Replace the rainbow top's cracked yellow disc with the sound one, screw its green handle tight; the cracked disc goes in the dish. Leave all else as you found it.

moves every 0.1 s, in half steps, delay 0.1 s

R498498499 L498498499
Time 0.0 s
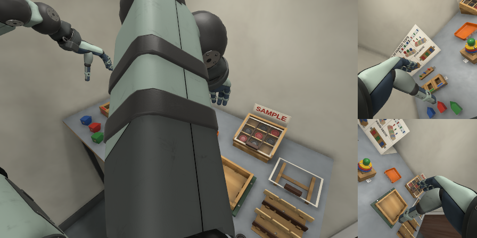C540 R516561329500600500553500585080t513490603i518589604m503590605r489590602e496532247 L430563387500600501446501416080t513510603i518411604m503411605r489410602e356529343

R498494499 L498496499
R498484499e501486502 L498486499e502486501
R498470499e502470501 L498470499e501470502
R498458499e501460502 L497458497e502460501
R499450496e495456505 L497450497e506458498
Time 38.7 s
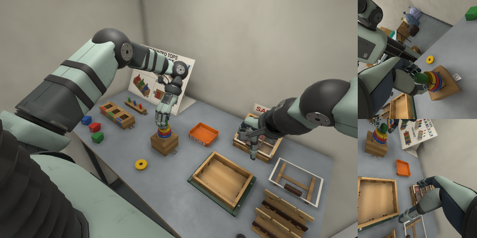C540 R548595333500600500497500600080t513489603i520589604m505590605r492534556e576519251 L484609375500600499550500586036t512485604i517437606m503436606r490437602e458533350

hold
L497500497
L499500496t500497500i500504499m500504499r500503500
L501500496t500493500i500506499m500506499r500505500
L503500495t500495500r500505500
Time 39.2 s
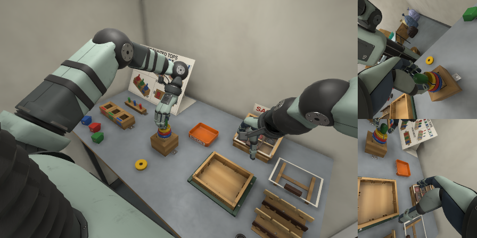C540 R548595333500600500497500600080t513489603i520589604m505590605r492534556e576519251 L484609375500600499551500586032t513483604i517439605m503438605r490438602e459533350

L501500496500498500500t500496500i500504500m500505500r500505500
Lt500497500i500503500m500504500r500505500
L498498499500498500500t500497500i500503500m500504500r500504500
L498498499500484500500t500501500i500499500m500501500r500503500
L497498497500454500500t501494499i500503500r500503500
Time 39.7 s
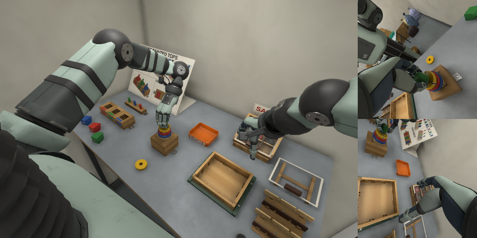C540 R548595333500600500497500600080t513489603i520589604m505590605r492534556e576519251 L485609375500600499549501587022t513479605i517443605m503445605r490445602e459533350

L497498497500426500500t502485496i500507498m500503499
L496498499500406500500t502482495i500509498
L496498499500396500500t502483495i499512497m500505499
L497498497500392500500t503482494i499514496m501506498r500502500
L499498496501390502500
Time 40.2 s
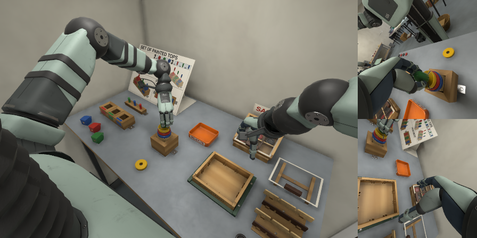C540 R548595333500600500497500600080t513489603i520589604m505590605r492534556e577519251 L484609375501600499470501596018t512475604i518443605m503446605r490448602e444528353

L499496496501390502500t503486496i499511497m501504499e432452479
L499498498502392499500
L498498499502392499500t503483494i499513496m500504498
L498498499500392500500t503481494m500505498
L499498498500392500500i500514496
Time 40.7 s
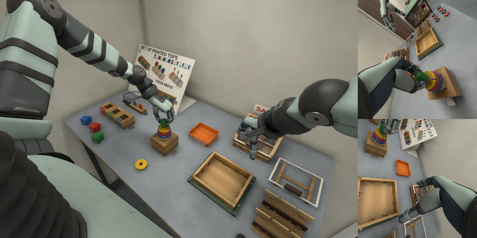C540 R548595333500600500497500600080t513489603i520589604m505590605r492534556e576519251 L484609375500600500402500522018t512475604i517443605m503447605r490450602e427514346

L500498500501392502500
L500498500501392502500
L499500498502392501500e557466466
L501500498502396501500e560482478
L502500499501402502500e565498489
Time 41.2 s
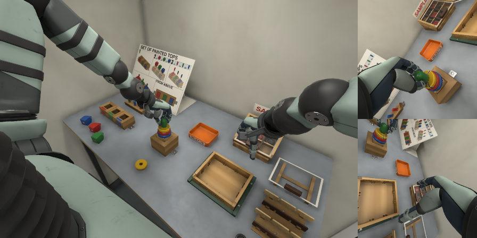C540 R548595333500600500497500600080t513489603i520589604m505590605r492534556e576519251 L483609375500600500431500428017t512475604i519443606m503447605r490450602e430504336

L500500500500404500500t505482493
L500500500502406499500
L501500498501402502500e608516471
L501502498501396502500
L502502499501392502500
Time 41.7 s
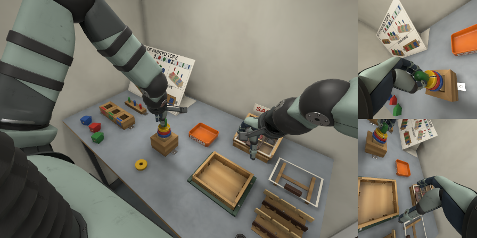C540 R548595333500600500497500600080t513489603i520589604m505590605r492534556e576519251 L483609375499600500516501401017t513475604i519443606m503447605r490450602e453504329

L502500499500390500500
L499502498500388500500
L499502498500388500500
L499500498498390501500t503482494i498515495
L499500498498390501500
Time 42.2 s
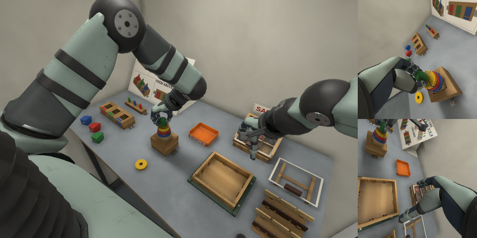C540 R548595333500600500497500600080t513489603i520589604m505590605r492534556e576519251 L483609375499600500593501464017t513475604i519443606m503447605r490450602e471516330

L499502498500390500500e544576511
L499502496500392500500
L499500496500392500500e516564521
L499500498501392498500e487540537
L496500499500392500500e453520556
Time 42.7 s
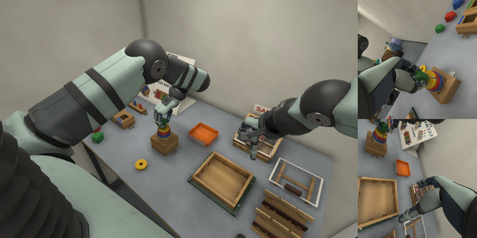C540 R548595333500600500497500600080t513489603i520589604m505590605r492534556e576519251 L484609375499600500578501563017t513475604i518443605m503447604r490450602e480534335

L496500501500392500500e428506565
L496500499500408500500e423504560
L496500499499432498500e432506547
L498496499499460498500t502483494m500503499
L499492496t502488497i499511497m500501500e482498509
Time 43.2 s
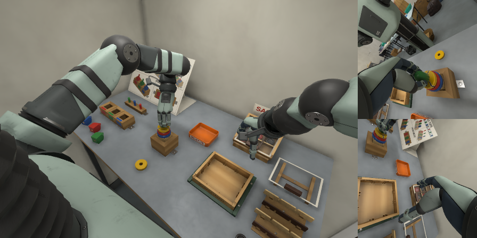C540 R548595333500600500497500600080t513489603i520589604m505590605r492534556e576519251 L484608375501600499504501600017t514475604i518443605m503448604r490450602e461536350

L501490496500498500500e494490500
L499488496t501488497e501494498
L497492497
hold
hold
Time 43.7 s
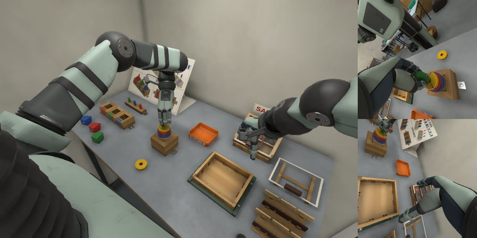C540 R548595333500600500497500600080t513489603i520589604m505590605r492534556e576519251 L484606375500600499503501600018t514476604i518443605m503447605r490450602e460534350

hold
hold
R483500507500496500500t500503501i500494501m500497500 L497482497
R466500519500492500500t500505501i500493501m500495500 L489466499
R447500533500488500500m500495500 L462468512
R429500544500486500500t500504501m500495500 L430478525
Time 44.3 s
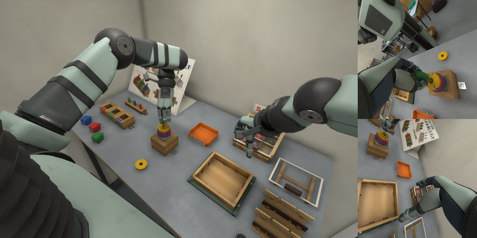C540 R545595335500600500494500600080t513492604i520584605m505587605r492534556e575519254 L484603375500600499504501600018t514476604i518443605m503447605r490450602e460532349

R416500551502484499500t500506501i500497500m500498500e461504570 L411488532
R413502554502482499500t500519502i500491501m500492500r500500498e457508573 L404496536
R413502554500482500500t500501500i500499500m500499500r500500499e451508571 L404498536
R414502552500482500500i500503500r500500501e446510568 L405496533
R416502551500482500500r500500501 L405494533
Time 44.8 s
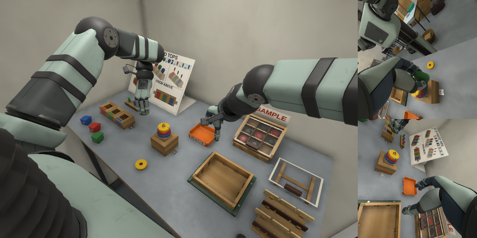C540 R523595350500600500479500598060t513505606i520576606m505579605r492534555e563519272 L461600385501600499503501600018t514476604i518443605m503447605r490450602e450527351

R414500552502482499500t500496499m500501500 L407494533t500488496
R414500552502488501500 L415496531
R416500551 L424496526
R416502551 L445496519
R420506548500500500500 L468498511
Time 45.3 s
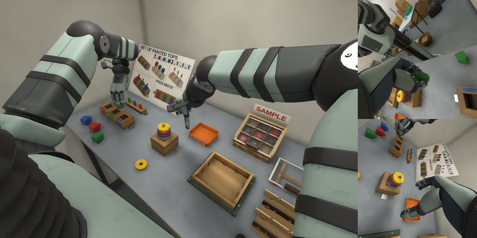C540 R500596365500600500467500594072t513497605i520581606m505582605r492534556e545522288 L437599395501600499503501600018t513476604i518443605m503447605r490450602e443530354

R432518541 L486498502
R448530530
R473532515
R494526502e495528514
R503514495
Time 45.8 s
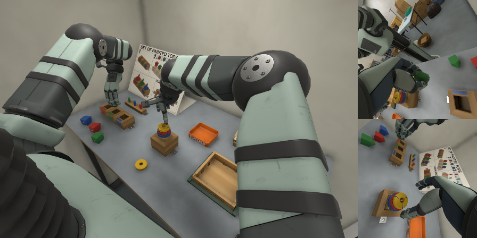C540 R483602376501600499467501594072t513497605i520581606m505582605r492534556e528529297 L432599397501600499504501600018t513476604i518443605m503447605r490450602e442531355

R503504495
hold
hold
hold
hold
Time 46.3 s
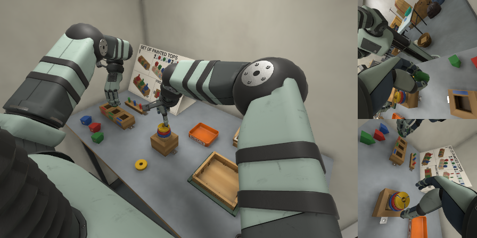C540 R484604376500600500467500594072t513497605i520581606m505582605r492534556e529531298 L432599396501600499504501600018t513476604i518443605m503447605r490450602e442531355

L503498495
L505498495
R501496496
hold
hold
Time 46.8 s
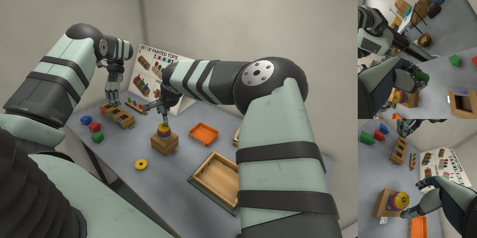C540 R484604376500600500467500594072t513497605i520581606m505582605r492534556e529531298 L433599396501600499504501600018t513476604i518443605m503447605r490450602e442531355

hold
R501514496t500503500i500498500m500497500
R501530496t500507500i500494500m500493500
R501540496t500510500i500491500m500490500
R501542498t500511500i500490500m500489500
R501536496t500511500i500490500m500489500
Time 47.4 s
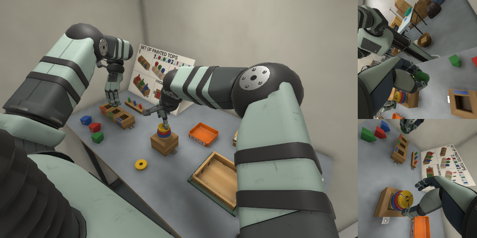C540 R484610376500600500467500594060t513503605i520576606m505575605r492534556e529534299 L433599396501600499504501600018t513476604i518443605m503447605r490450602e442531355

R501522496t500502500i500500499m500499500
R501510496t500509499i500496499m500495499r500500498
R501502498500502500500t501517497i500493499m500492498
Rt501522496i499489500m500489498r500500497
R501498498502504499500t501520496i499491499
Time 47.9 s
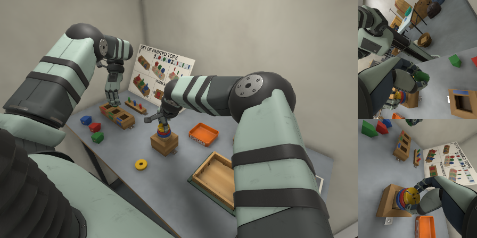C540 R484616375500600499467501595042t513513604i520568605m505567605r492534554e529537300 L433599396501600499504501600018t513476604i518443605m503447605r490450602e442531355

Rt501521495i499488498m500487497r500500498
R501496496500502500500i499489498r500500498
R499484496r500500498
R501470498m499489497r500500498
R506456500500502500500
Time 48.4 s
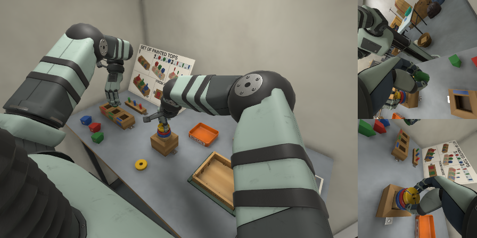C540 R484614376500600500469500595040t513513604i520567605m506566605r492534551e528536300 L433599396501600499504501600018t513476604i518443605m503447605r490450602e442531355

R518448504500506500500t501514498i499494499m500493498r500500498
R551456513500508500500t501512499i500494500m500493499r500501498
R583470524500510500500m500494499
R599486530501512502500i500495500r500501499
R601500531501512502500r500501499 L501498498
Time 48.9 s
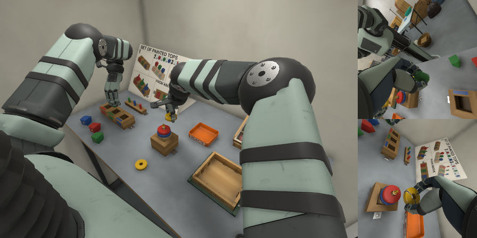C540 R494604379501600500475501597041t513512605i520567605m505566605r492535548e532531297 L432599396501600499503501600018t513476604i518443605m503447605r490450602e442531355

R599516530500512500500
R592530527502512499500
R580544522502512499500
R569548519500510500500t500514497i499494499m500493498 Lt500489497i499512496
R549538512500508500500
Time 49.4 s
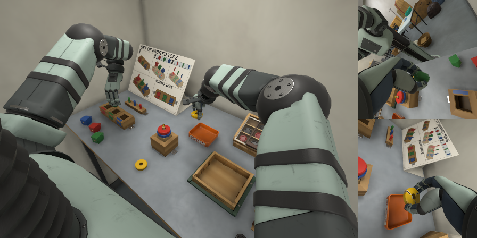C540 R520610388500600500486500599041t513512605i520567605m505566605r492536547e540538298 L433599396501600499504501600018t513476604i518443605m503447605r490450602e442531355

R529524507502506499500t500515497i499493499m500492498
R513510501t501519497i499491499m500490498
Rt501522496i499489499m500489498
R501498496m500489497
hold
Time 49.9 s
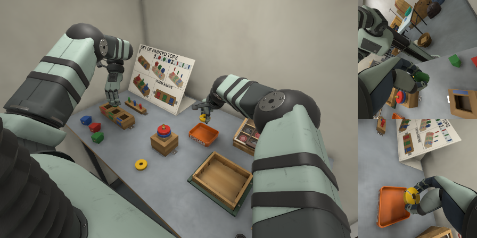C540 R527616390500600500491500600041t513513604i520567605m505566605r492536547e540544299 L433599396501600499504501600018t512476604i517444605m503447605r490450602e442531355

R501502496t501513498i499493499m500493498r500501499
R500518494t501512498i499494499
R500538494t500512498i500495499m501494499
R502564491t500514498i500494499m501493499e501552510
R502580491t501519497i499492499m500491498
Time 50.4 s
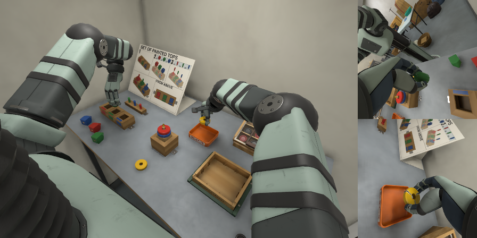C540 R528621390500600500491500600041t513512604i520567605m505566605r492537546e541546300 L433599396501600499504501600018t512476604i517444605m503447605r490450602e442531355

R502578493t501521496i499490499m500490498
R498564494t502522495m500489497
R498544494m500489497
R499526496t501514498i499493499m500493498
R501512496t500512498
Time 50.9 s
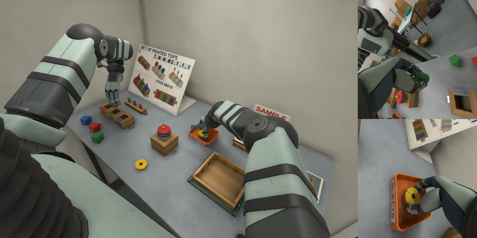C540 R528639389500600500491500600040t513513604i520567605m506566605r492537546e540559302 L433599397501600499504501600018t512476604i517444605m503447605r490450602e442531355

R501502496i499494499 Lt502488497
hold
Rt501516497i499493499
Rt501514498i499494500
Rt500505500i500498500m500498500
